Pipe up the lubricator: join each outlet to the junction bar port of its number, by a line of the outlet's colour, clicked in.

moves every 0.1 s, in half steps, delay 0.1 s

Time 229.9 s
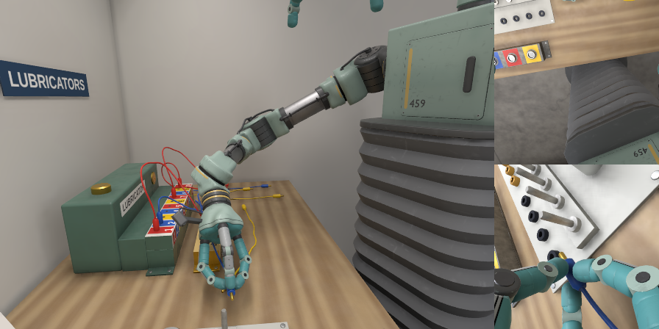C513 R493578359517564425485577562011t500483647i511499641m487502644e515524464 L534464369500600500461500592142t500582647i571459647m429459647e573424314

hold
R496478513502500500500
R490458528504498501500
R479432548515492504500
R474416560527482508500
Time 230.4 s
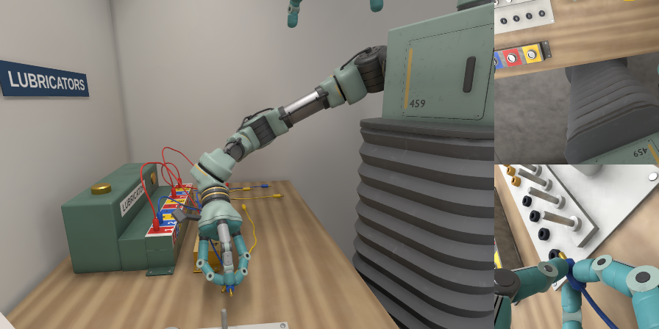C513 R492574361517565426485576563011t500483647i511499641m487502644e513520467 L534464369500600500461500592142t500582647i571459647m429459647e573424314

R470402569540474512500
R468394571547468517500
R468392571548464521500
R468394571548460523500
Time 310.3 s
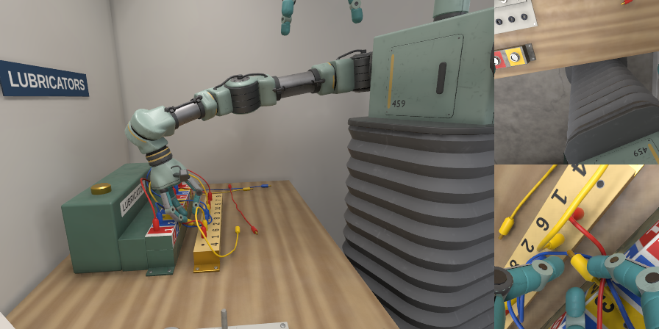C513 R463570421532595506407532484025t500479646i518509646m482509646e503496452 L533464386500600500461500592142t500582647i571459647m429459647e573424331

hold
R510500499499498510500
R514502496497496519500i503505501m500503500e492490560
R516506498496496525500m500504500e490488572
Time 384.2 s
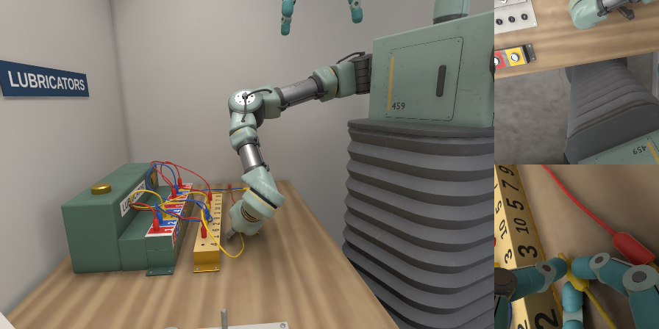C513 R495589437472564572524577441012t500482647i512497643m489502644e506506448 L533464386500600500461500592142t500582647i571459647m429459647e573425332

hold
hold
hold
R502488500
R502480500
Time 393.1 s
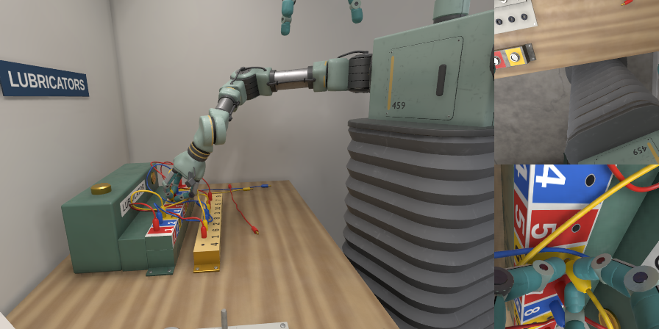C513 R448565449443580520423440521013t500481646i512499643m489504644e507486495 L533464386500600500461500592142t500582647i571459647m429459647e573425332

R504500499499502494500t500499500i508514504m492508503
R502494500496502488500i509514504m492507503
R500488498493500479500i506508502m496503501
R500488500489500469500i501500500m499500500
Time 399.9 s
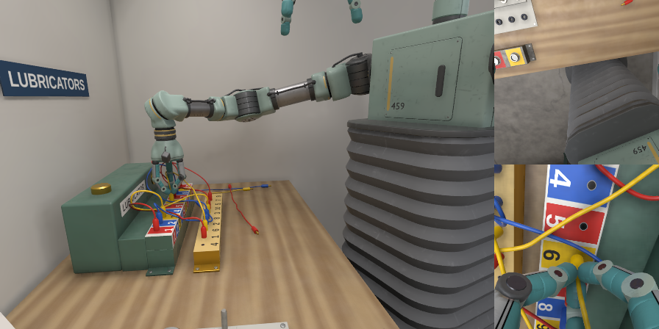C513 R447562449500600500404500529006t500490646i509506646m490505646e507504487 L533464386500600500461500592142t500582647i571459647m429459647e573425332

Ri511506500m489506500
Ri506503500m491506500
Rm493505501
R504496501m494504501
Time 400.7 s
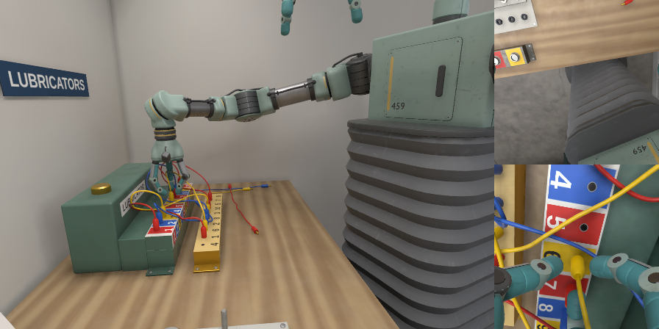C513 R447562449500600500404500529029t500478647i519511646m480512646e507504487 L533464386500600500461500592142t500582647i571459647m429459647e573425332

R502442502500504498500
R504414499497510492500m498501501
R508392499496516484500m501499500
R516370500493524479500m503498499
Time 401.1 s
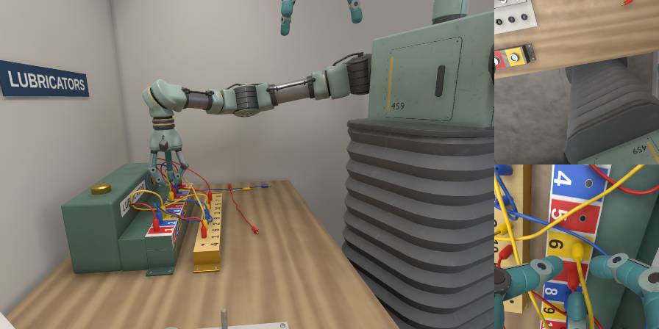C513 R447553450503600499406503533031t500478647i519511646m477514647e506500487 L533464386500600500461500592142t500582647i571459647m429459647e573425332

R533366503490530475500
R566384511486534472500
R600420520484538470500m502499500
R627466526481540468500m501499500
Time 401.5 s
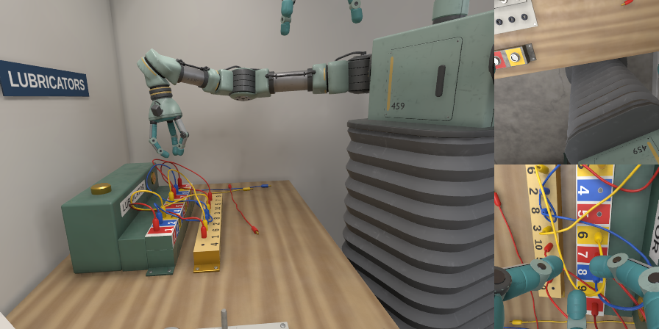C513 R456531450518598489416521550029t500478647i519511646m480512646e506485492 L533464386500600500461500592142t500582647i571459647m429459647e573425332

R642500530479542467500
R648526529475542465500
R645544526473542468500
R638562520471542470500
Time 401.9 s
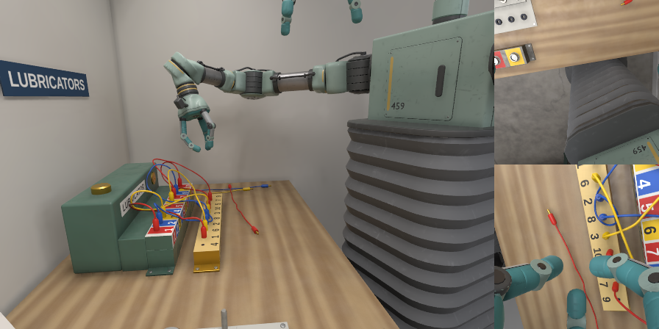C513 R476532454529592473433539562028t500478647i519511646m481511646e514487509 L533464387500600500461500592142t500582647i571459647m429459647e573425332

R623582515470542472500
R604604507468542474500
R581622502466540477500
R558634496469536480500
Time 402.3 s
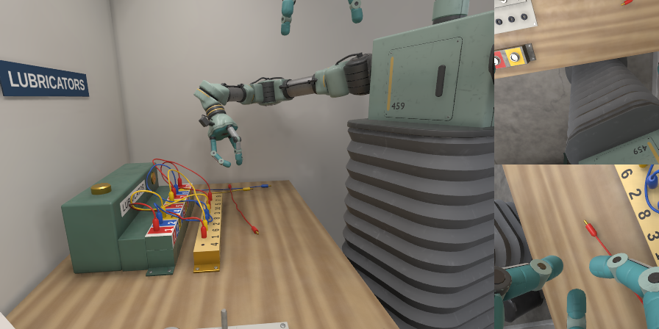C513 R496546455533580450456560567028t500478647i519511646m481511646e529494529 L533464386500600500461500592142t500582647i571459647m429459647e573425332

R539636492472532486500
R523624489476526489500
R515606490483520492500
R509582491489514495500
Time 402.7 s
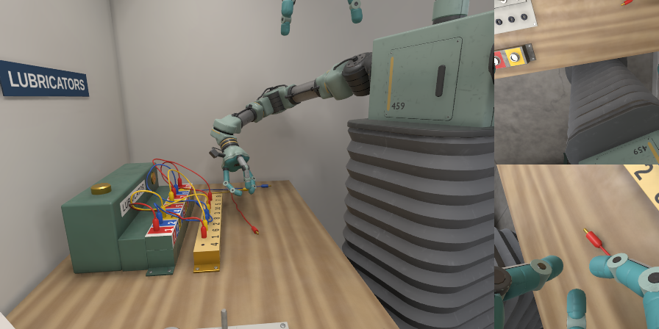C513 R502568453529568432474574562028t500478647i519511646m481511646e537502534 L533464386500600500461500592142t500582647i571459647m429459647e573425332

R507558493494508499500
R507532493
hold
R504498497
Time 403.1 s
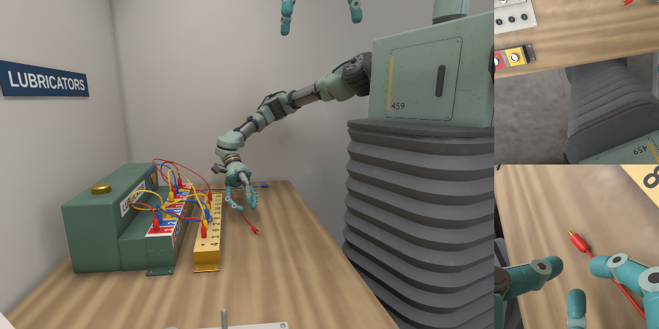C513 R503578452526564428478577560028t500478647i519511646m481511646e538508533 L533464386500600500461500592142t500582647i571459647m429459647e573425332

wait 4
R502498498
hold
hold
hold
R508504483500502500500t500502500i499499500m502499500
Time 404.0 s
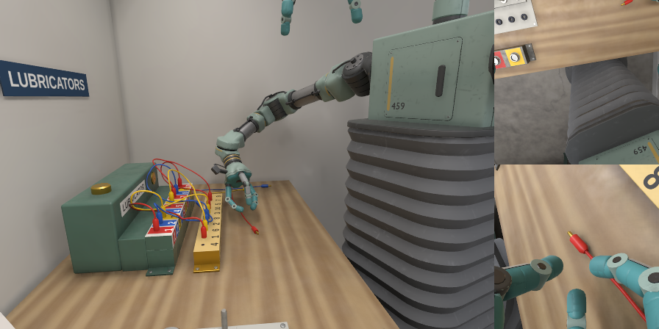C513 R503578452526564428478576561028t500478647i519511646m481511646e537508533 L533464386500600500461500592142t500582647i571459647m429459647e573425332

R515512465t500504498i496498498m505497498
R525522446500504500500t500513494i484491492m516491492
R528530439500506500500t500503499i496498499m504498499
R525538448t500509496i489493494m511493494
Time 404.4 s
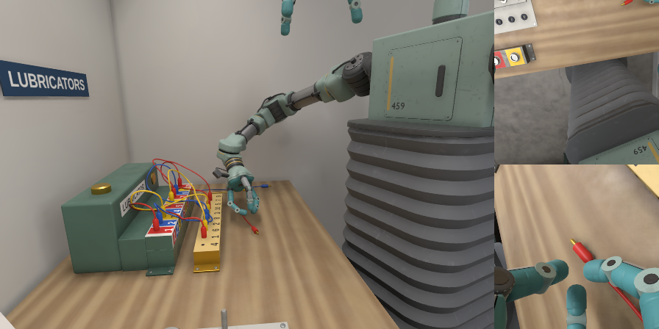C513 R505581445525564428479576561007t500487643i509505642m491505642e536511531 L533464386500600500461500592142t500582647i571459647m429459647e573425332

R518542459500504500500t500497502i503502502m498501502
R511538476t500494503i508504504m492504504
R506530487
R503518495i506504503
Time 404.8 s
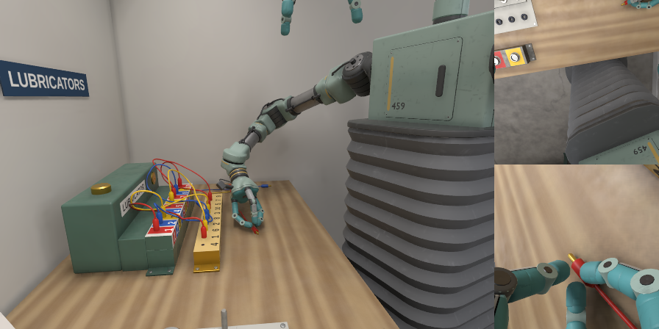C513 R507588439524564427481577561015t500483645i513507645m487507645e535515528 L533464386500600500461500592142t500582647i571459647m429459647e573425332

R504506497
Rm499502501
Rm499503501
Ri502504502m498504501
Rt500502500i490496500m510496500
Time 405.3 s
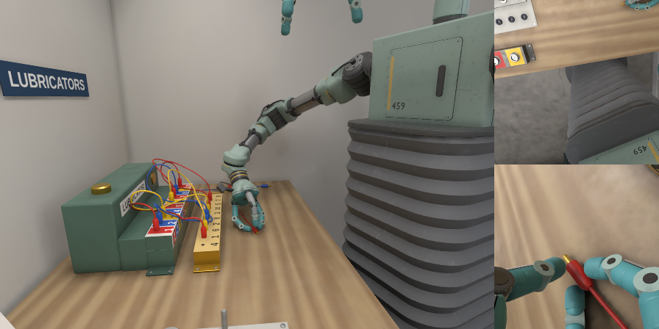C513 R507589439524564427480577561020t500481646i515507645m484507646e535517527 L533464386500600500461500592142t500582647i571459647m429459647e573425332

Ri483492492m517492491
R504500499m516492491
Ri487497492m514496492
Ri488501494m513501494
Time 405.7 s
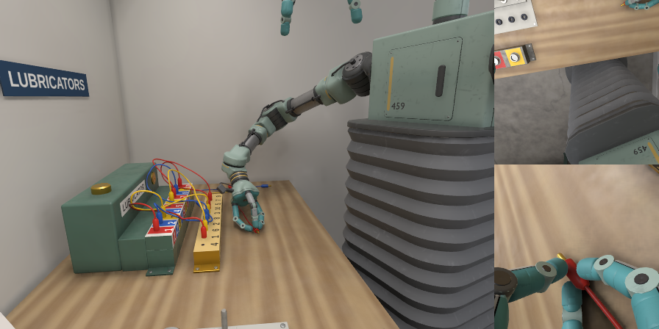C513 R507590439524564427480577561012t500482646i512502645m488501644e535517527 L533464386500600500461500592142t500582647i571459647m429459647e573425332

hold
Rm512501495
hold
hold
hold
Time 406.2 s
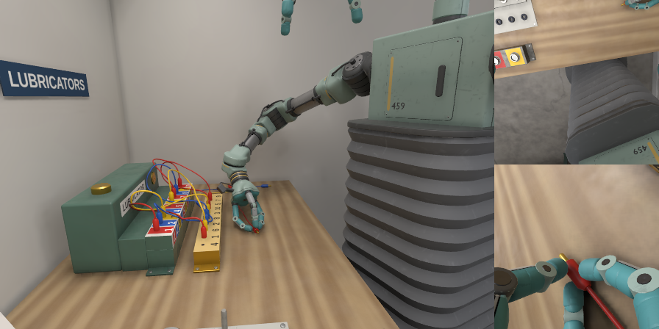C513 R507589439524564427480577561013t500482646i512504645m488504645e535517527 L533464386500600500461500592142t500582647i571459647m429459647e573425332

Ri481492488m519492488
hold
Ri481493488m519493488
Rt500501500i482497489m519497489
Rt500502500i482498490
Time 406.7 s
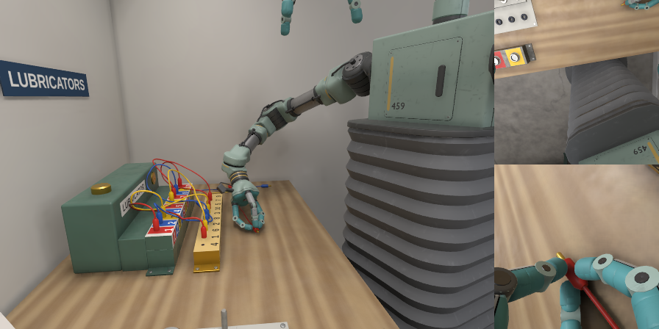C513 R507589439524564427480577561012t500482647i512500643m488500643e535517527 L533464386500600500461500592142t500582647i571459647m429459647e573425332

Rt500503500
Rt500504500
hold
hold
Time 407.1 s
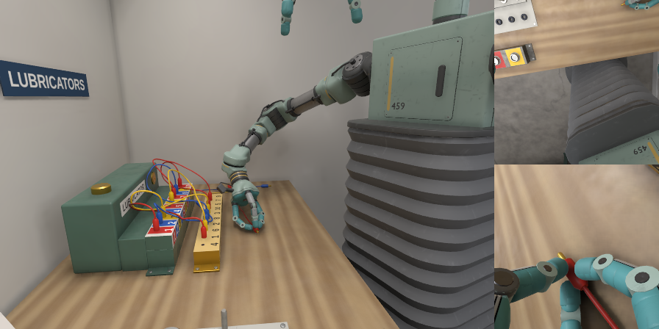C513 R507589439524564427480577561011t500483647i512500643m488500644e535517527 L533464386500600500461500592142t500582647i571459647m429459647e573425332

hold
R502490500
R502480500
R502464500
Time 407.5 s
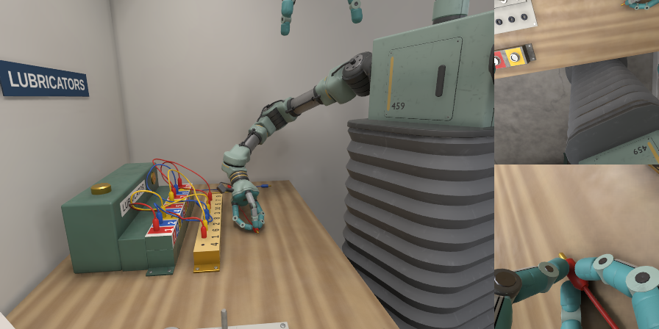C513 R507589439524564427481577561011t500484648i512501643m488500644e535516527 L533464386500600500461500592142t500582647i571459647m429459647e573425332

R504454497
R504446497
R504446499
R502458500
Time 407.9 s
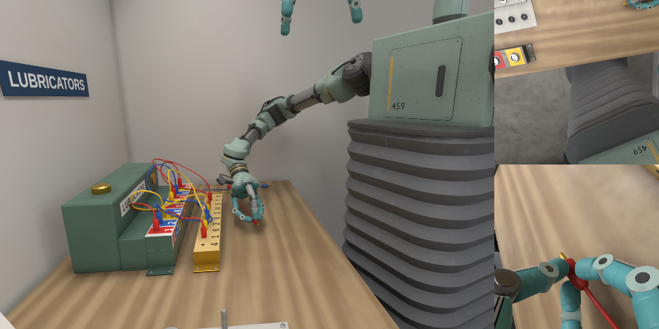C513 R507582439524565427480576561011t500484648i512501643m488500644e535513529 L533464386500600500461500592142t500582647i571459647m429459647e573425332

hold
hold
hold
hold
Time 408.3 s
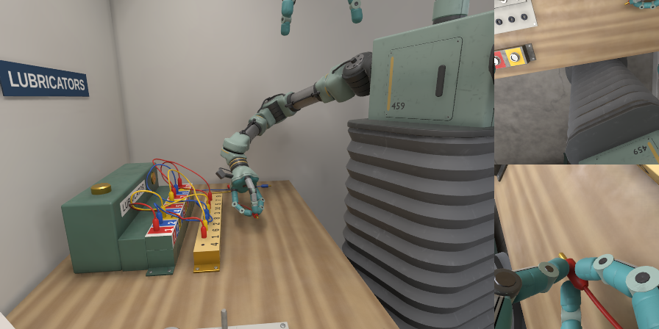C513 R507578439524564427481576561011t500484648i512501643m488500644e536510530 L533464386500600500461500592142t500582647i571459647m429459647e573425332

hold
hold
R500478512
R496460525502498502500
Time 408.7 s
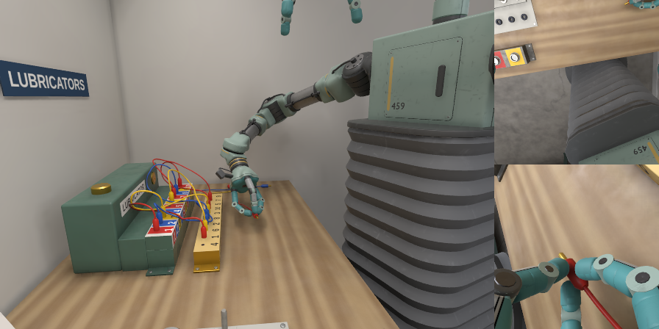C513 R507578439524564427481577561011t500484648i512501643m488500644e536511530 L533464386500600500461500592142t500582647i571459647m429459647e573425332

R491444536513492506500
R490444540526484510500
R490450542539476517500
R488456544546470522500
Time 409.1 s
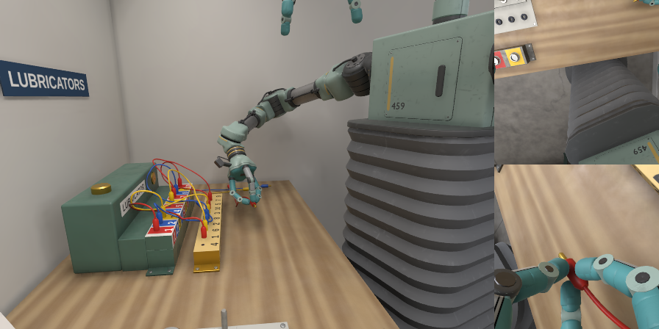C513 R506570445525571434474570566011t500484648i512501643m488500644e536505533 L533464386500600500461500592142t500582647i571459647m429459647e573425332

R486466546548468525500
R486472546548466527500
R487480548547466530500
R488486546545466532500
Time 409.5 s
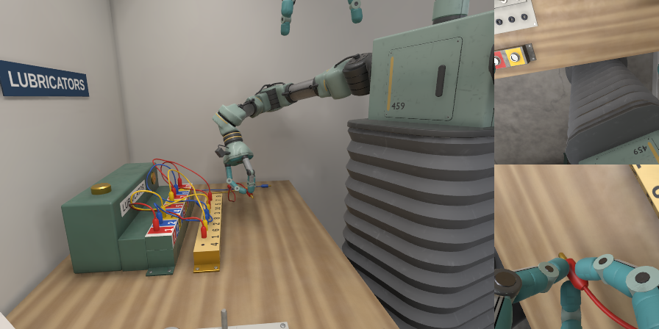C513 R503565455523591465450542576011t500484648i512501643m488500644e532499531 L533464386500600500461500592142t500582647i571459647m429459647e573425332

R482488545543466534500
R477490540541466534500
R470492533540464537500
R466494527536464539500
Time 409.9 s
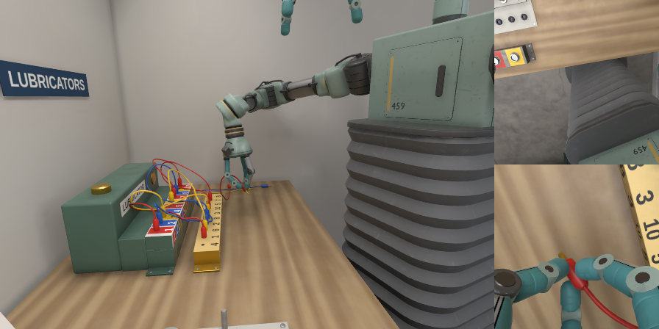C513 R500564463511599489432515572011t500484648i512501643m488500644e530497529 L533464386500600500461500592142t500582647i571459647m429459647e573425332

R461496522534464542500
R456496516533466544500
R453498509531466544500
R450500505529466546500
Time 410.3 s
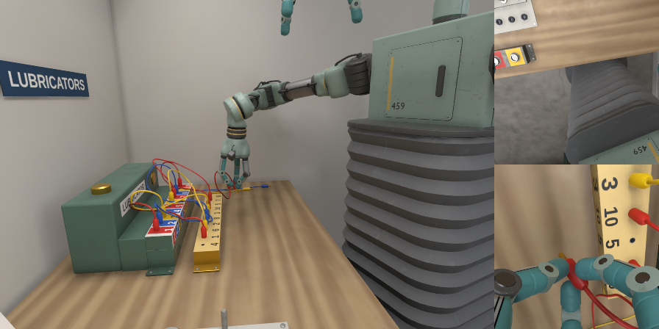C513 R492564468487599510419484556011t500484648i512501643m488500644e527497526 L533464386500600500461500592142t500582647i571459647m429459647e573425332

R452500503525468545500
R452502503521470546500
R456504502516472540500
R456506500513476536500
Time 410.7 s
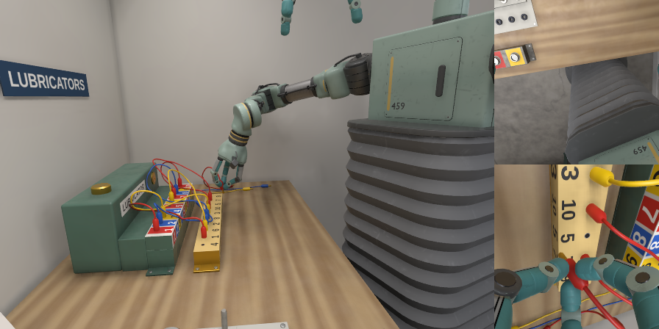C513 R481565469457588520419453534011t500484648i512501643m488500644e526501524 L533464386500600500461500592142t500582647i571459647m429459647e573425332

R460510500511480531500
R464516501508486525500
R476520501506490515500
R488522500
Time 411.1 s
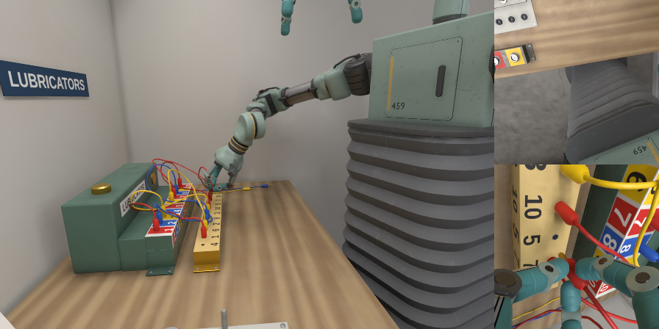C513 R474567470442579519424439523011t500484648i512501643m488500644e527505524 L533464386500600500461500592142t500582647i571459647m429459647e573425332

R496514499
hold
hold
hold
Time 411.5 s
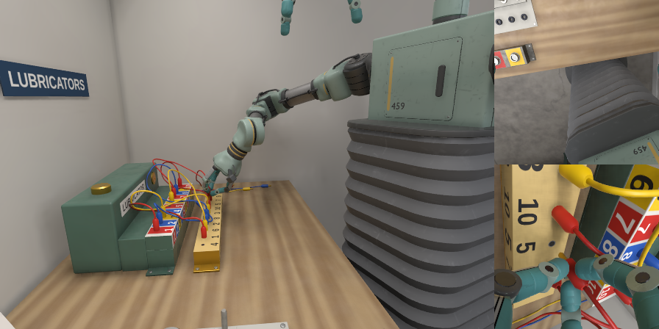C513 R473570469441579519424438522011t500484648i512501643m488500644e527506523 L533464386500600500461500592142t500582647i571459647m429459647e573425332

R508508497500500502500
R511518492
R511522494501500504500
R506516499
R501510504
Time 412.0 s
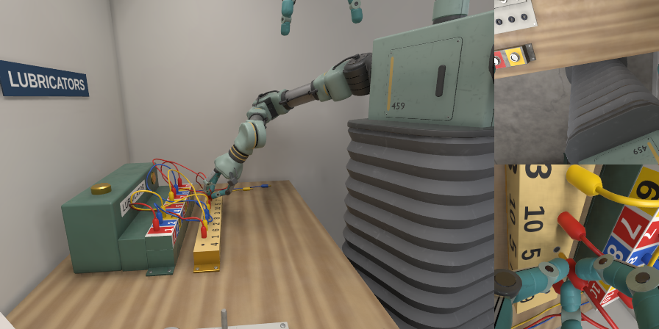C513 R474572469440578520425437522011t500484648i512501643m488500644e527508522 L533464386500600500461500592142t500582647i571459647m429459647e573425332

R499508504
R500508502
R502506500
R504504497
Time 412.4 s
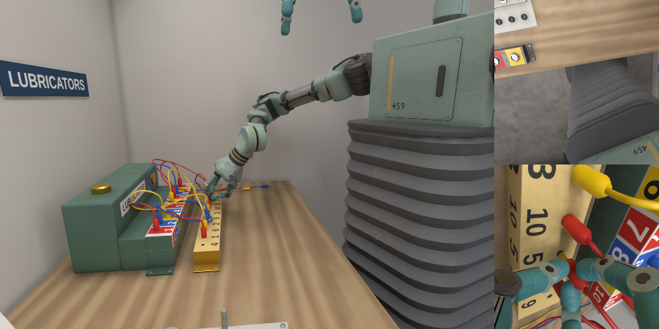C513 R473574470440577520426437522011t500484647i512502643m488501644e527508523 L533464386500600500461500592142t500582647i571459647m429459647e573425332

hold
hold
hold
hold
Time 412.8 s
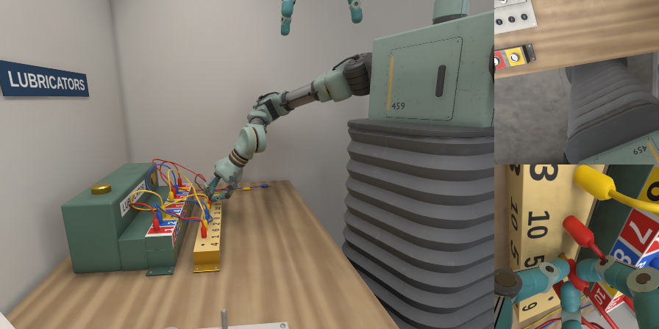C513 R473575470440577520426437522011t500484647i512502643m488501644e527509523 L533464386500600500461500592142t500582647i571459647m429459647e573425332

R504502497
R504506499
R504508499
R504510499
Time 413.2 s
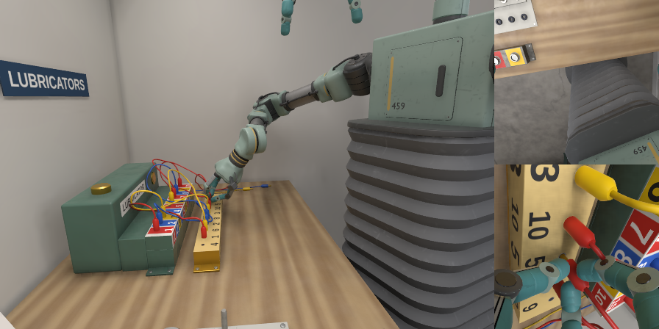C513 R473575470440577520426437522010t500484647i511503643m488501644e527509522 L533464386500600500461500592142t500582647i571459647m429459647e573425332

R504512499
R504512499
hold
R504506499500500498500
